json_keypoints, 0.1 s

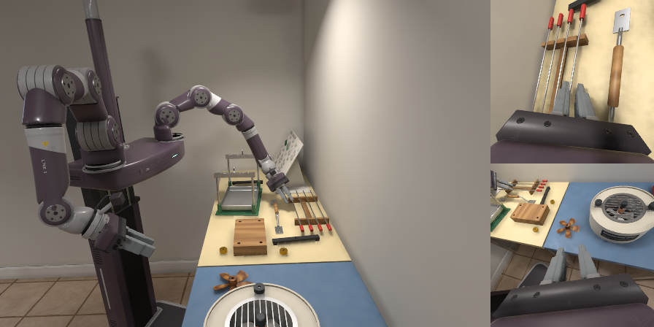R 330 -359 219, 58 49 -64, 65 -76 0, 26. L 552 343 58, 62 -35 -71, -79 -27 -56, 15. Base. Camera 800 -876 631, -33 89 -30, 94 33 -5
{"right": {"points": [259.9, -418.6, 295.9, 315.0, -341.6, 218.7, 344.9, -376.8, 218.7]}, "left": {"points": [477.9, 384.4, 142.1, 538.6, 338.1, 47.9, 565.8, 347.6, 67.1]}, "base": [0.0, 0.0, 0.000]}

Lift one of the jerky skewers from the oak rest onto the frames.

{"right": {"points": [259.9, -418.5, 295.9, 315.0, -341.5, 218.7, 344.9, -376.7, 218.7]}, "left": {"points": [480.5, 382.8, 139.2, 541.2, 336.6, 44.9, 568.4, 346.1, 64.1]}}
